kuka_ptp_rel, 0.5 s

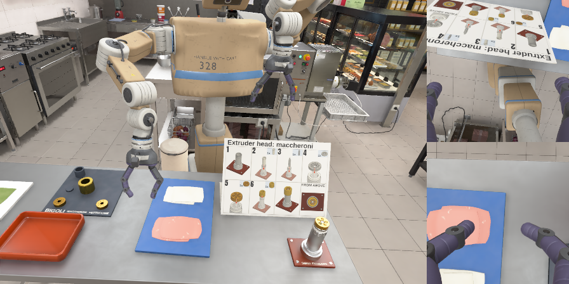R joints 92 31 -112 69 -58 -7 -129, 557 -341 195, 34 -7 -94, -21 -98 0, 53, tips 0 -35 146, 0 35 146. L joints 136 5 -118 87 -70 46 -100, 393 115 436, 0 0 -100, 0 -100 0, 126, tips 0 75 146, 0 -74 147. Torso joints 686. Base. Camera 1175 -261 766, -83 18 -53, 18 98 6

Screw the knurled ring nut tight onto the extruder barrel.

R: PTP_REL {A1 -0.07, A2 -0.56, A3 -0.05, A4 -0.68, A5 -0.09, A6 0.21, A7 -0.04}
R: GRIP(53.3)
L: PTP_REL {A1 -0.15, A2 0.18, A3 -0.35, A4 -0.23, A5 0.09, A6 0.03, A7 -0.45}
SET_base({forward -39.8, left -47.8, turn_left -10.86})
